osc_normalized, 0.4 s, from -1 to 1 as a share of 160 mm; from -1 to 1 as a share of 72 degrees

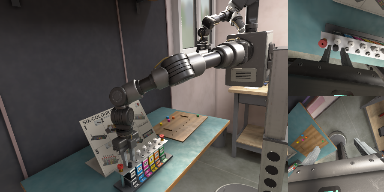R 421 -279 431, 0 -1 -100, -42 -91 0, 110. L 364 756 130, 0 0 -100, -7 -100 0, 30. Base. Camera -133 1209 606, 61 -74 -28, -78 -61 -10

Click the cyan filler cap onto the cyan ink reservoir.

[0.000, 0.000, 0.000, 0.000, 0.000, 0.000, -1.00, 0.079, -0.224, 0.168, 0.000, 0.000, 0.000, 0.46, 0.000, 0.000, 0.000]
